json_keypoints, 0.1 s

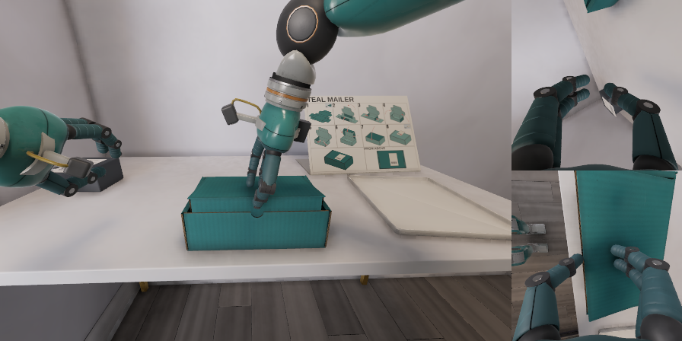R 519 -4 111, 15 24 -96, 99 4 16, 42, tips 0 -28 145, 12 28 146, -12 34 146. L 517 253 164, 91 0 -42, -39 37 -84, 20, tips 0 19 145, 12 -18 146, -12 -18 146. Base. Head 0 20. Camera 201 0 263, 94 0 -34, 0 -100 0
{"right": {"points": [501.9, -32.7, 226.0, 488.7, -4.8, 105.9, 550.2, -2.3, 115.9], "thumb": [0.0, -28.5, 144.8], "index": [11.5, 28.4, 146.1], "middle": [-11.5, 33.6, 146.2]}, "left": {"points": [408.6, 253.0, 214.4, 509.6, 260.2, 147.0, 525.3, 245.3, 180.9], "thumb": [0.0, 19.3, 145.2], "index": [11.5, -18.1, 146.4], "middle": [-11.5, -18.0, 146.4]}, "base": [0.0, 0.0, 0.000], "head": [0.001, 0.351]}

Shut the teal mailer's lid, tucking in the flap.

{"right": {"points": [514.6, -31.7, 221.3, 488.0, -3.6, 103.9, 546.9, -1.3, 105.9], "thumb": [0.0, -28.1, 144.1], "index": [11.5, 27.7, 146.1], "middle": [-11.5, 28.3, 146.1]}, "left": {"points": [413.7, 254.4, 217.5, 513.2, 260.5, 147.7, 530.5, 251.3, 183.4], "thumb": [0.0, 19.5, 145.2], "index": [11.5, -17.3, 146.4], "middle": [-11.5, -18.1, 146.3]}, "head": [-0.001, 0.352]}
